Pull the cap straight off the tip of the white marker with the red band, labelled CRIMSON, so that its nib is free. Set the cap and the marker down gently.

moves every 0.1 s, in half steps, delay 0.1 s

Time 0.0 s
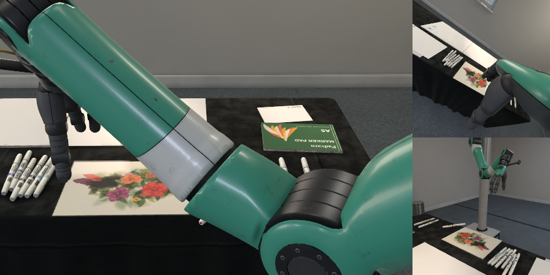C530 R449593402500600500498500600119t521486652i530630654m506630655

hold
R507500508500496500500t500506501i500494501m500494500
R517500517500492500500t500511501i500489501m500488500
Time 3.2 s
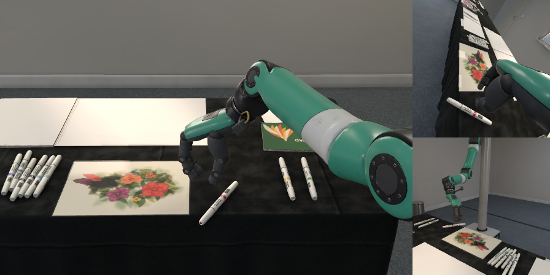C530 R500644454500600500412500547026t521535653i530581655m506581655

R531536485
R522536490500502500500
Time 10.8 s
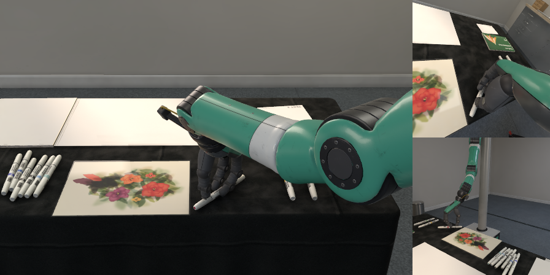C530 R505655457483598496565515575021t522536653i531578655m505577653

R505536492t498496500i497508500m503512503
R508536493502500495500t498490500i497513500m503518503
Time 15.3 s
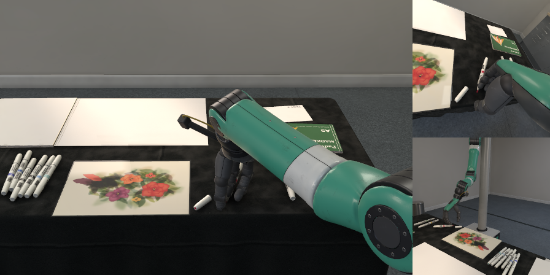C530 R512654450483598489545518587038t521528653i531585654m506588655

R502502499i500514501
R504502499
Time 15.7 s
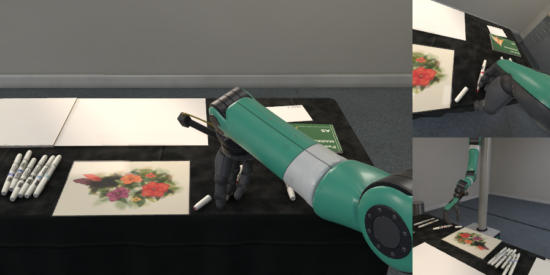C530 R512653450483598489545518587041t521528653i530591655m506588655

R503500501i499508501
R502494499i500506500
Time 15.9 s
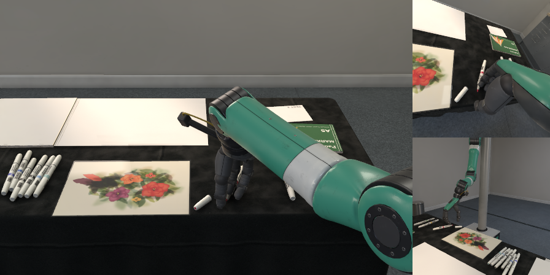C530 R512653450483598488545518587042t521528653i530592655m506588655

R502476499i500503500
R500462500500498500500i500496500
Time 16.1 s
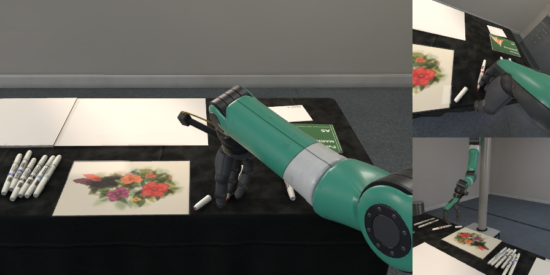C530 R513653449483598488545518587044t521528653i530597656m506588655

R498470505500490500500i500492499
R497488510501480497500i500492499
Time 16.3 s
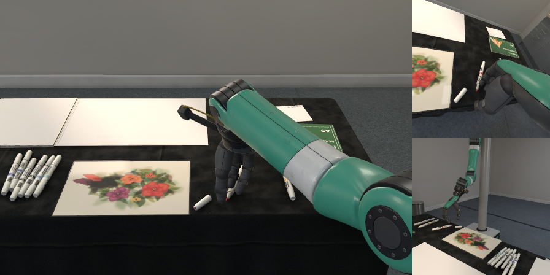C530 R513648450483598488545518588045t521528653i530597656m506588655

R493494517503462497500i500495499
R490494520505448496500
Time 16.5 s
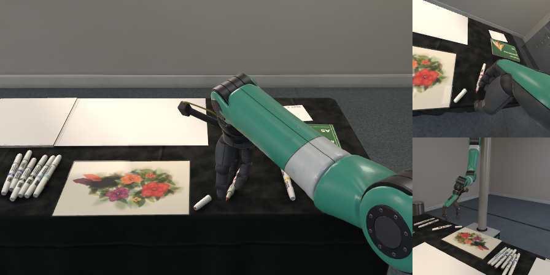C530 R512647451485598487539517591041t521528653i530590655m506588655

R489492523505442496500
R492492524505440496500
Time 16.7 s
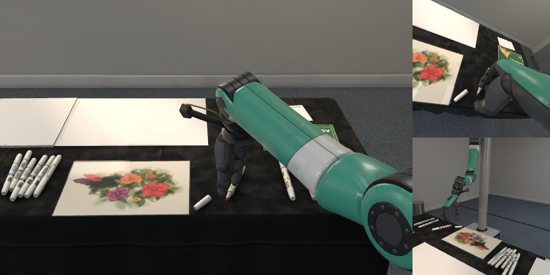C530 R511646453489599486520515597041t521528653i530589655m506588655

R492492524508440497500
R491492522508440499500
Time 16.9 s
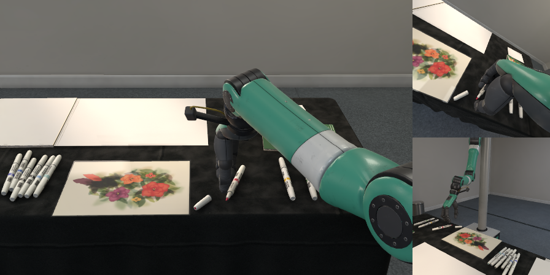C530 R511646455495599486498514599041t521528653i530588655m506588655

R491492522507442502500
R492494524507442502500
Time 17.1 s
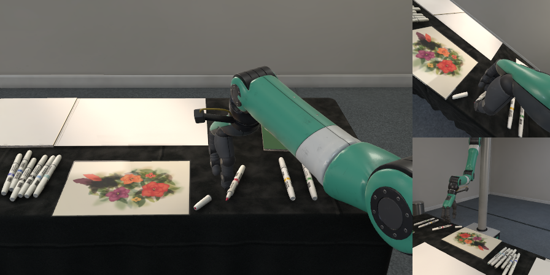C530 R510645458499599488476511596041t521528653i530588655m506588655

R492494524509440501500
R491492522507440502500
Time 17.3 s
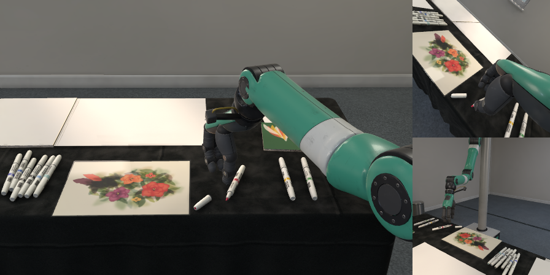C530 R509644460501600491455509589041t521528653i530588655m506588655

R493492522506442504500
R494494524506442504500
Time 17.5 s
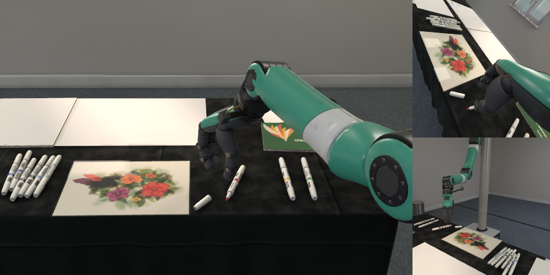C530 R508644463503600494436506577040t521528653i530588655m506588655

R495496521506448504500
R496494518504456505500
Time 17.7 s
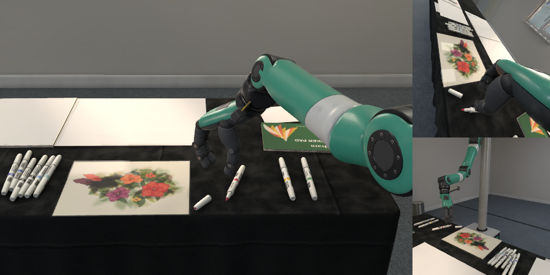C530 R507643466503600497421504561040t521528653i530588655m506588655

R496496512502468506500
R496498508501480504500
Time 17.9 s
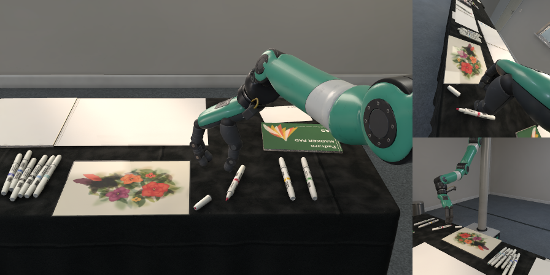C530 R506643468502600499411502546040t521528653i530588655m506588655

R499500503
R501498502500498500500
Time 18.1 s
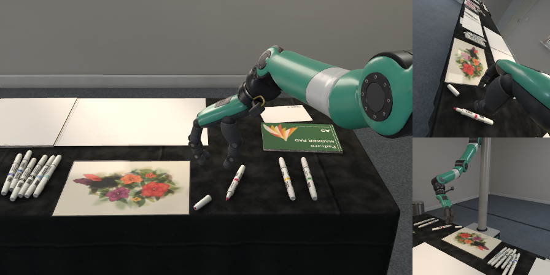C530 R506643469500600500408500539040t521528653i530588655m506588655

hold
hold
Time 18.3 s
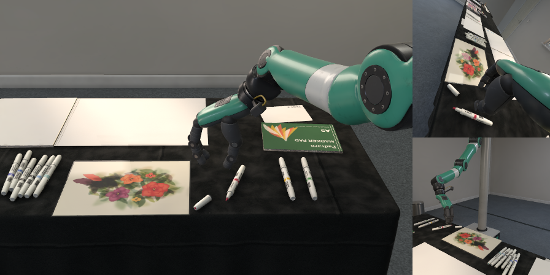C530 R506642469500600500407500538040t521528653i530588655m506588655

R508504497502500499500t500502500i500497500m500497500
R515510495506498498500t500504500i500495500m500494500
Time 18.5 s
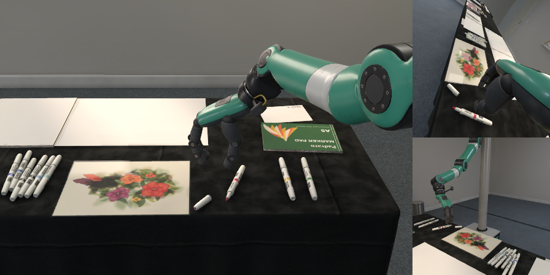C530 R506642469500600500407500538040t521528653i530588655m506588655

R527518492508496497500t500504500
R535524490509496497500t500504500i500495500m500496500
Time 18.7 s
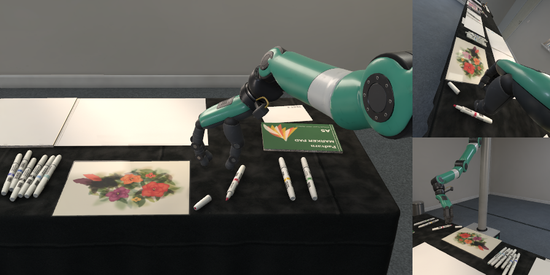C530 R508643469501600502407500537036t521529653i530586655m506586655

R536532489511496496500t500501500i501500500m500499500
R531534491513496495500t501507499i500495499m500497499
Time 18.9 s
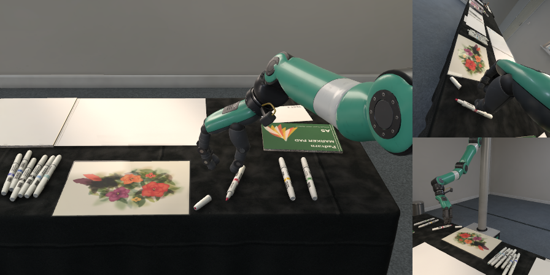C530 R512646468502600506407500536031t521532653i530583655m506583655

R521532494511496496500t500502500i500499500m500499500
R511528496508498497500t500505499i500497499m500498499
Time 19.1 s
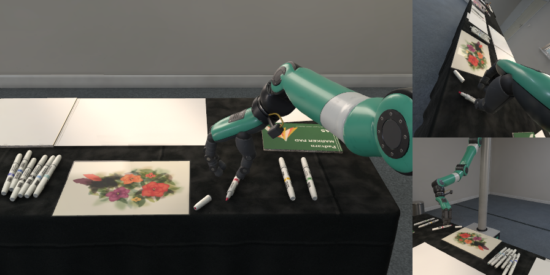C530 R515650467504599511406500534029t521533653i530582654m506582655

R504526499t501511497i500492498m500496499
R502522499t500499500i500501500m500501500
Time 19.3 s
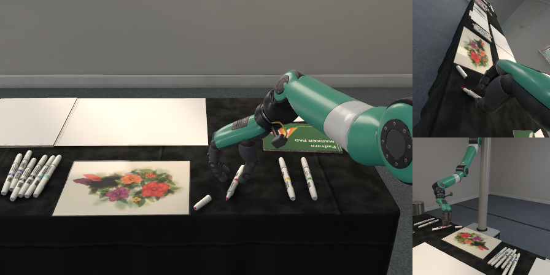C530 R517653467504599514406500533025t522535653i530580654m506581654

R500516500i500503501
R500512500t499493502
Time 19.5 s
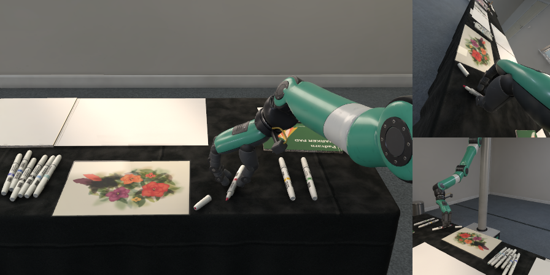C530 R517656467505599514406500533016t522542651i530576653m506579654

hold
R500502500
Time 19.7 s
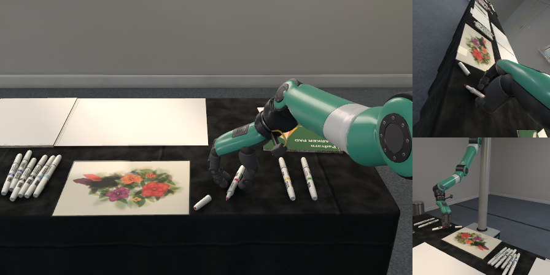C530 R517657467505599514406500533025t521536653i530581654m506581654

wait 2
Rt500506500i500497500m500495500
hold
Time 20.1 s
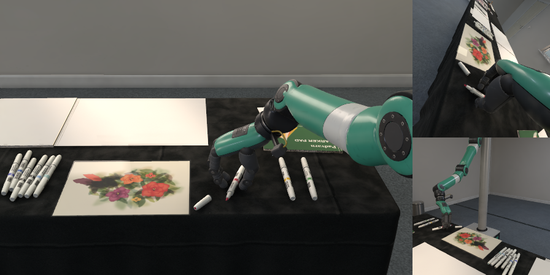C530 R517657467504599514406499533026t521535653i530580654m506581654

Ri500497500m500495500
Rt500505500i500496500m500495500
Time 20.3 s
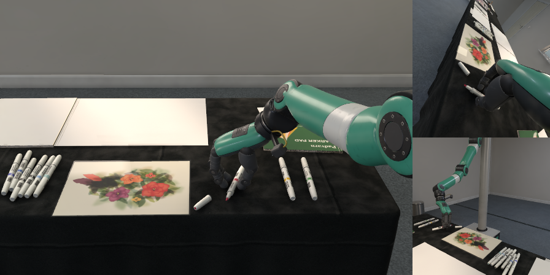C530 R517657467504599514406499533018t521539653i530579654m506577654

Rt500504500m500495500
Rt500504500i500496500m500495500
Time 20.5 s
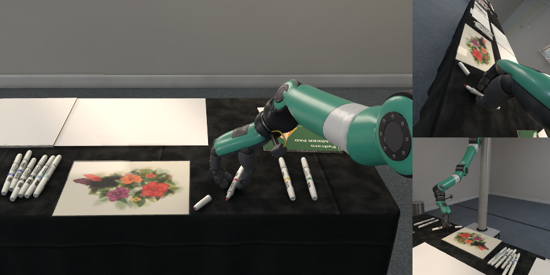C530 R517657467504599514406499533014t521542653i530577654m506575654

Rt500505500i500495500m500495500
Rt500499500m500501500
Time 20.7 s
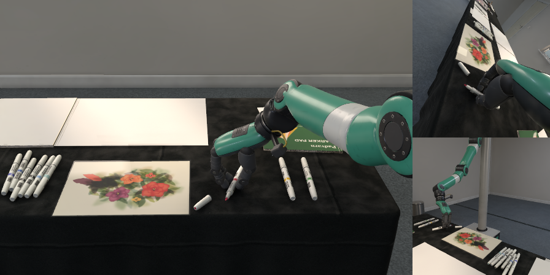C530 R517657467504599514406499533011t521543654i530575655m506572655

Ri500495500m500501500
Rt500504498i500499499m500498499
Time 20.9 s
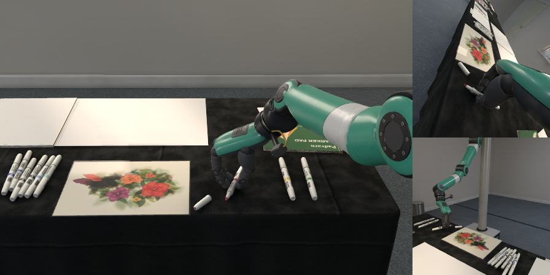C530 R517657467504599514406499533010t521542654i530573655m506573655

Rt501509498i500497499m500496499
hold
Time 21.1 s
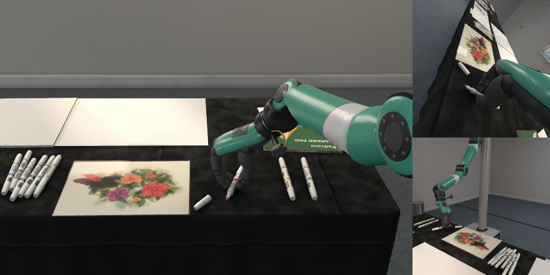C530 R517657467504599514406499533009t521543653i530573655m506572655

R499504492499502498500
R497504480499506498500i500496499
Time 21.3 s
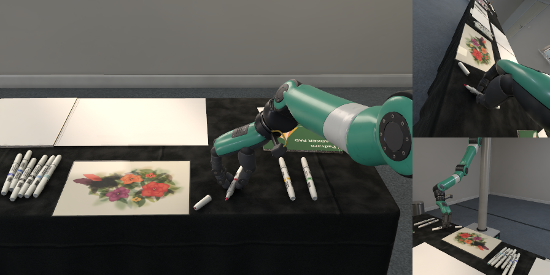C530 R517657467504599514406499534008t522544653i530573655m506572655

R491504463500512500500
R487504447500518500500
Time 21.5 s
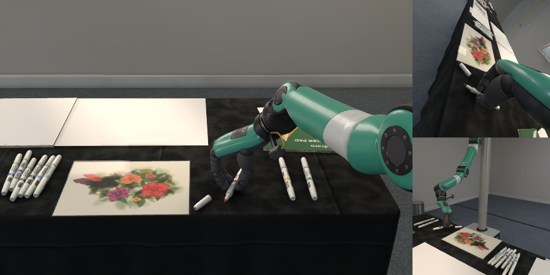C530 R516657464505599514407500536008t522544653i530573655m506572655

R487504447500518500500
R491504463500512500500
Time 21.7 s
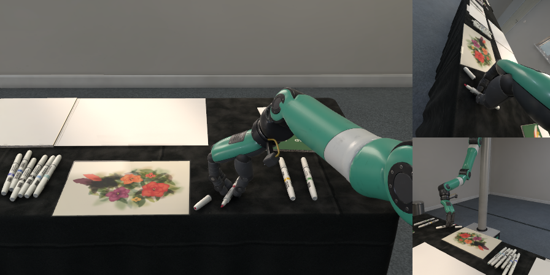C530 R515657458506599514410500543008t522544653i530573655m506572655

R495504481499508498500
hold
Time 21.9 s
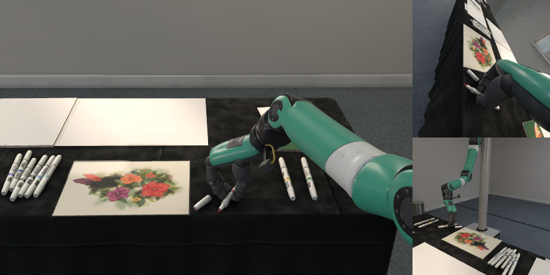C530 R514657455506599514412499547008t522544653i530573655m506572655

hold
hold
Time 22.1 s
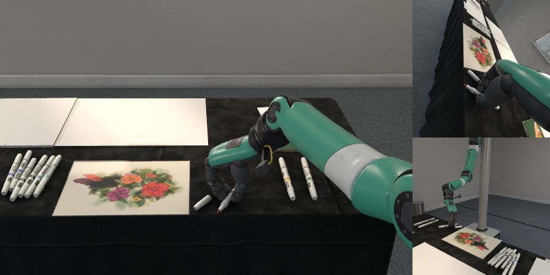C530 R514657455507599514412500548008t522544653i530573655m506572655

R501502496t500503499i500498499m500498499
R501498496t501500500i500499500m500500501
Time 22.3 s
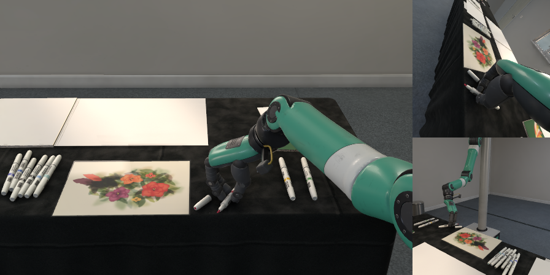C530 R514657455507599513412500547008t522544653i530573655m506572655

R499490498t500499500i500501500m500501500
R500480500t500499500i500502500m500502500
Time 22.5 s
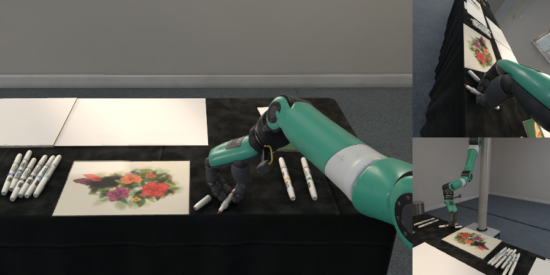C530 R514656454507599513412500547009t522543654i530574655m506572655

R500466500t500498500i500503500m500503500
R500452500t500495500i500505500m500506500
